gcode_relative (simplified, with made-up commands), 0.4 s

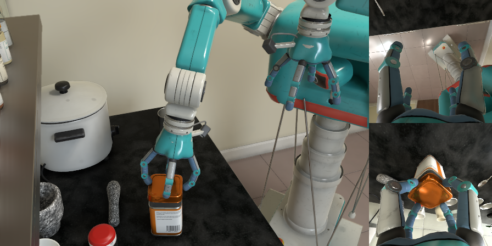R 664 -204 127, 26 -5 -96, 82 53 19, 65, tips 0 -40 123, 39 0 123, 0 39 123, -39 0 123. L 418 -23 290, 0 0 -100, 0 -100 0, 126, tips 0 73 123, 73 0 123, 0 -73 123, -73 0 123. Camera 1103 131 644, -70 -46 -55, -55 84 -1

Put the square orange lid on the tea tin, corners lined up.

T1 G91 G1 X4.7 Y-0.4 Z-2.1 A0.8 B4.2 C0.0 S50.3
T1 M100 (index) -0.1 -1.0 0.0
T1 M100 (middle) 1.0 0.0 0.0
